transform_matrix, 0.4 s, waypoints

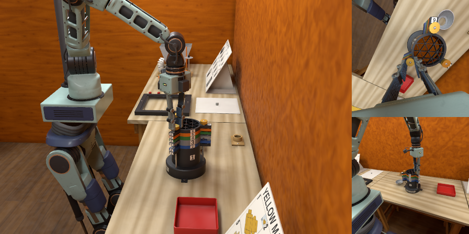R 418 -205 223, 0 0 -100, 67 74 0, 24. Base. Camera 505 -1315 718, -7 92 -39, 100 7 -1
matrix: -0.740 0.673 0.000 0.418 0.673 0.740 -0.002 -0.205 -0.001 -0.002 -1.000 0.223; gripper: 0.024
base: 0.000 0.000 0.000

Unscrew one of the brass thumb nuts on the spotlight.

matrix: -0.498 0.867 0.000 0.418 0.867 0.498 -0.004 -0.205 -0.003 -0.002 -1.000 0.224; gripper: 0.039
